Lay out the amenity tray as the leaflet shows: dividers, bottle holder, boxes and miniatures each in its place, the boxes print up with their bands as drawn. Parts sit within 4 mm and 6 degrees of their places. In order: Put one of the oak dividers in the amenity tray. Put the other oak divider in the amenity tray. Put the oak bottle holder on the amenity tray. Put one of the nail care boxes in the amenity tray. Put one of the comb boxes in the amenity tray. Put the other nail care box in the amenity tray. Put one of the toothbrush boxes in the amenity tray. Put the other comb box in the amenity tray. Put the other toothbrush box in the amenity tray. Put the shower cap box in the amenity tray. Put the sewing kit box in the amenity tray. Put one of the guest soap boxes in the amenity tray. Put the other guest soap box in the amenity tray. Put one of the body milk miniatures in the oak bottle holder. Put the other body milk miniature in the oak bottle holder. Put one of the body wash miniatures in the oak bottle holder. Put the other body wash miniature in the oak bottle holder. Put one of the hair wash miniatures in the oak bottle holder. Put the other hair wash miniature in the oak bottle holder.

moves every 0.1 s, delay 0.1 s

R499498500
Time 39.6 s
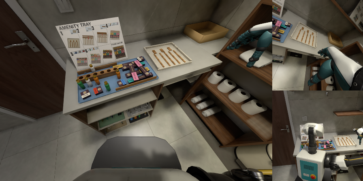C555 R603552332500600500500500600096t515488623i521606624m504606625r487607622l472604602e619514228 E500549

E490499
E465498
E432496
E406494
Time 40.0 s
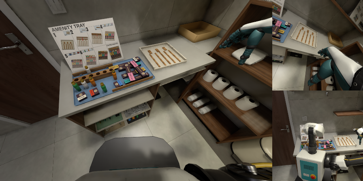C554 R590553344500600500488500599096t515488623i521606624m504606625r487607622l472604602e619514243 E493548

E398494
E411494
E441496
hold
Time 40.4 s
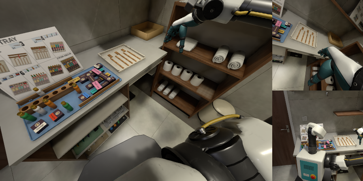C552 R541553369500600500451500587096t515488623i521606624m504606625r487607622l472604602e605514286 E471547

hold
hold
hold
hold
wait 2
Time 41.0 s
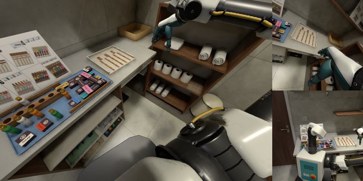C552 R535553371500600500448500585096t515488623i521606624m504606625r487607622l472604602e603514291 E468547

hold
R500498500501500500500
R501497503
R503497506502501501500
R505496508503501501500
R506496510504501502500
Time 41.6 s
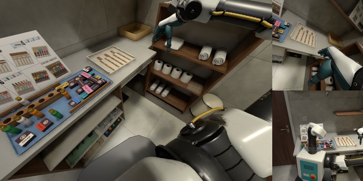C552 R536553372499600502448498586096t515488623i521606624m504606625r487607622l472604602e604518292 E468547

R508496513505502502500
R509497515505502502500
R510497517505503502500
R511498518505503502500
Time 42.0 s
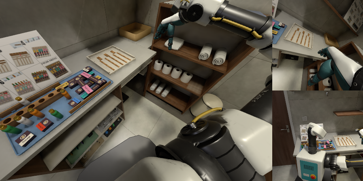C552 R540552378496600508451491586096t515488623i521606624m504606625r487607622l472604602e606527295 E468547

R512500520506504502500
R513501521506505503500
R513503522506505503500
R512505523505506503500
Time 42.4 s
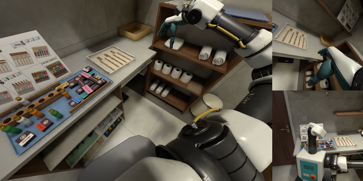C552 R545553387493599516456483588096t515488623i521606624m504606625r487607622l472604602e605543300 E468547

R511508523504506503500e491540515
R510510523504507502500e487545517
R507514523504508503500e480549520
R506517523503508502500e478542517
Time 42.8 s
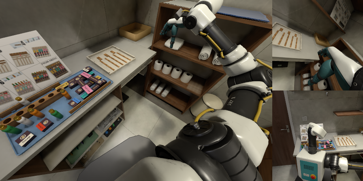C552 R549557397491597522465476591096t515488623i521606624m504606625r487607622l472604602e600559306 E468547

R502521522501508503500
R499520520500508502500
R494523518499508502500
R489524516499508502500
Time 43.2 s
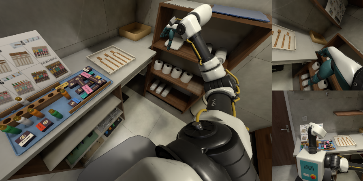C552 R550566406489596524476474594096t515488623i521606624m504606625r487607622l472604602e588575313 E468547

R485525514498508501500
R480525511497507501500
R475525509496506500500
R471524506495506500500
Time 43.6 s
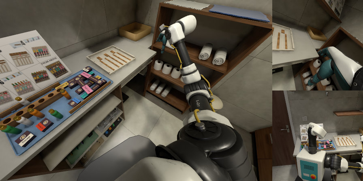C552 R544577411489597522487477596096t515488623i521606624m504606625r487607622l472604602e571587319 E468547

R467522503495505500500
R464519501495504500500
R462516499495504499500
R460513497495504498500
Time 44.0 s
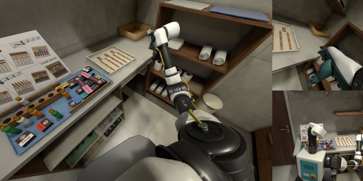C552 R531586413490598515493484599096t515488623i521606624m504606625r487607622l472604602e551593322 E468547

R459510494495503498500
R459508492495502498500
R461505491496501498500
R462503490496501498500
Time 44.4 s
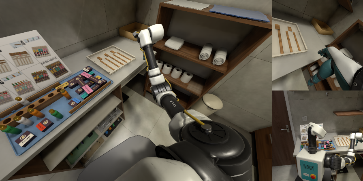C552 R515591411494599508497492600096t515488623i521606624m504606625r487607622l472604602e532595322 E468547

R464501488496501498500
R467499488497500498500
R470498488497500497500
R473497489
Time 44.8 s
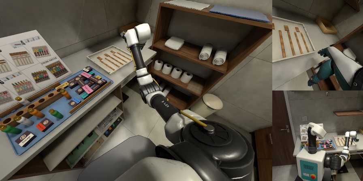C552 R502592407496600503497497600096t515488623i521606624m504606625r487607622l472604602e519593320 E468547

R477497490498500498500
R481496490
R485496492499500499500
R488497493499500499500
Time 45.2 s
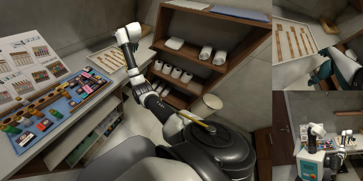C552 R493591403499600501497499600096t515488623i521606624m504606625r487607622l472604602e511592318 E468547

R493497496
hold
hold
hold
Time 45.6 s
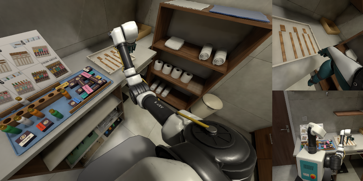C552 R491591402500600500498500600096t515488623i521606624m504606625r487607622l472604602e510592318 E468547

hold
R500498498
R500497497
R500496497
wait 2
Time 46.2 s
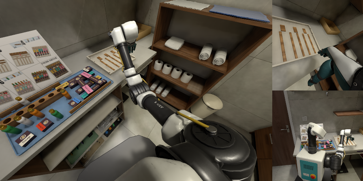C552 R491590402500600500498500600096t515488623i521606624m504606625r487607622l472604602e510592318 E468547

hold
R499499498
hold
R500500499e502496498
R500499499e504492495
Re505489493
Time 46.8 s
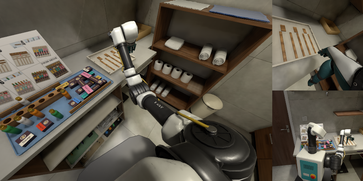C552 R490592402500600500497500600096t515488623i521606624m504606625r487607622l472604602e510592317 E468547

Re505489492
Re505487492
Re505486491
Re505486492
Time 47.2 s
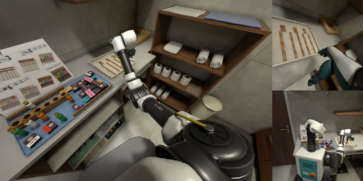C550 R488600405500600500497500600096t515488623i521606624m504606625r487607622l472604602e510595317 E468547

Re505487493
R500499498e504488494
Re503490496
R500498498
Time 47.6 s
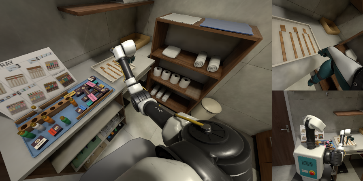C549 R487608407500600500497500600096t515488623i521606624m504606625r487607622l472604602e510598316 E468547

hold
hold
hold
hold
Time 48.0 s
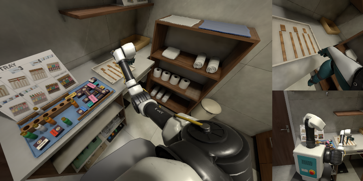C549 R487610407500600500497500600096t515488623i521606624m504606625r487607622l472604602e510599316 E468547

hold
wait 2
Ri501500500r500494501l500499500
Ri502500500m501500500r500467498l502482507
Rm502500500r502438474l505451500
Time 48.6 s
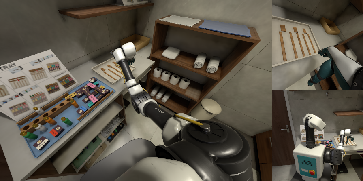C549 R487609407500600500497500600096t515488623i522605624m504606625r487596623l472600604e510599317 E468547

Ri502500500m502500500r502444453l507437475
Rr503468451l505456455
Rl503483458
Rr500499490l500499479
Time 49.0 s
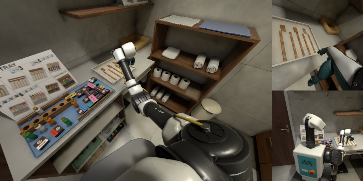C549 R487609407500600500497500600096t515488623i524605624m506606625r490539572l478538567e510599317 E468547

Rl501500496
R499493499t500510501i500486501m500489500r500501496l501501497
R498484499t500512501i500485501m500488500
R491481497500498500500t500513501i500487500m500488500
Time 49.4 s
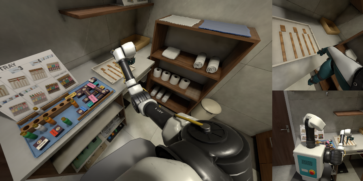C549 R486607407500600500497500600085t515496624i524594626m506598625r490540567l479539560e509598317 E468547

R477487495500496500500t500512500i500489500m500488500
R464495493500494500500t500513500i500488500m500488500
R456497492500493500500t500512500i500488500m500488500
R462501492500494499500t500512500i500488500m500488500
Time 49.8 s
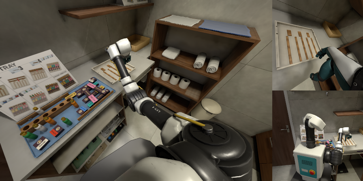C549 R474604406500600500490500600056t515511624i524580625m506584625r490540566l479540559e501594316 E468547

R476507494501496500500t500511500i500488500m500488500
R490517497t500510500i500488500m500488500
R498523499t500509500i500494500m500488500
R500522499500500500500t500510500i500495500m500495500
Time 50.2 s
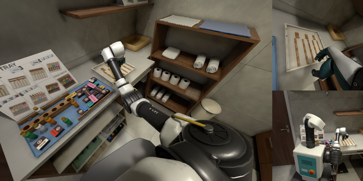C549 R468610405500600500487500599030t515523624i524566626m506569626r490540566l479540559e499596313 E468547

R500512498t500503500m500495500
Rt500504500
R499498498t500502499i500498499m500497499
Rt501508498i499496499m500496498r500500498l500500499
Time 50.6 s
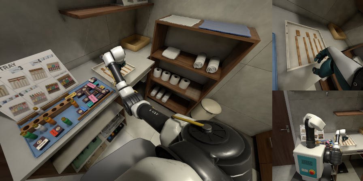C549 R468614405500600500487500599020t515528624i524563625m506564625r490540566l479540559e499597312 E468547

Rt500501500i500499500m500499500r501500500l500499500
Rt500504500i500498500m500498500r500500499 B500500505
Rt500507498i500497499m500496499r500500497l500500498 B500500515
Rt500499500i500502500m500501500r500500501l500500501 B501500526
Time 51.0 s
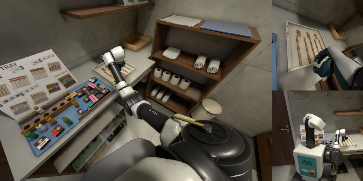C549 R468614405500600500487500599012t515534624i524560625m506561625r490540565l479539559e499597312 E468547

B502499537
Rr500500502 B502499547
B502499555
B502499563
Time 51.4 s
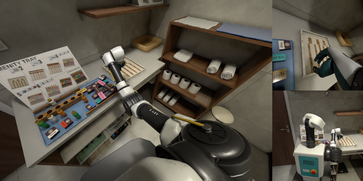C549 R468614405500600500487500599017t515531624i524563625m506563625r490540566l478539560e499597312 E468547

B502499570
B502500574
B503500576
B503499577
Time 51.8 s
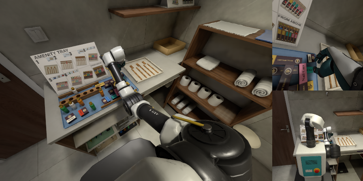C549 R468614405500600500487500599018t515531624i524563625m506563625r490540566l478539560e499597313 E468547

B502499578
B502499575
B502499570
B502499565
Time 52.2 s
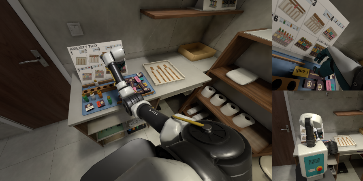C549 R468614405500600500487500599018t515531624i524563625m506563625r490540566l478539560e499597312 E468547

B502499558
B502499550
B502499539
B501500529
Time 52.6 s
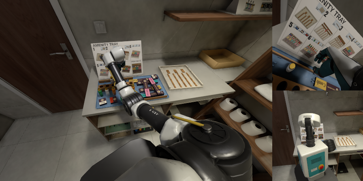C549 R468614405500600500487500599018t515531624i524563625m506563625r490540566l478539560e499597312 E468547

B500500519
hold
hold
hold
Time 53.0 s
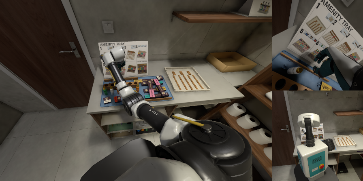C549 R468614405500600500487500599018t515531624i524563625m506563625r490540566l478539560e499597313 E468547

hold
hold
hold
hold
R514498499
